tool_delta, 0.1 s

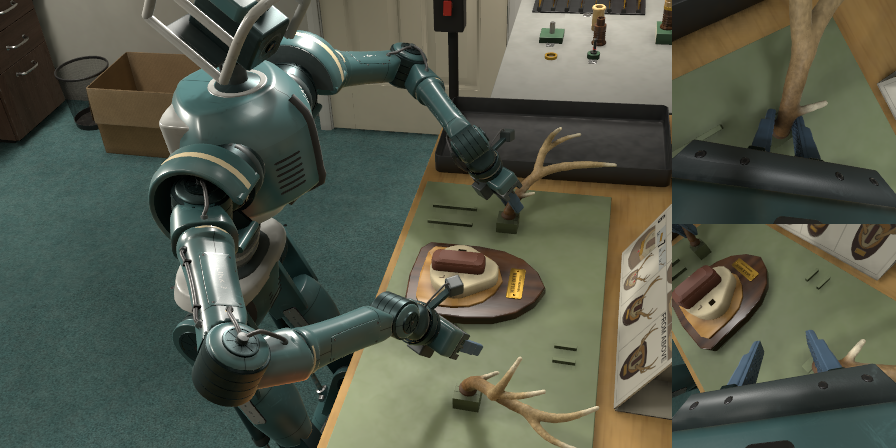R 113 1010 1006, 53 73 44, 64 1 -77, 60. L 275 1047 1434, 46 87 19, 49 -7 -87, 25. Base. Camera 1118, -6 60 80, 100 10 0

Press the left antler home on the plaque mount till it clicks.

R500500500 L500500500500500500475 B500500500
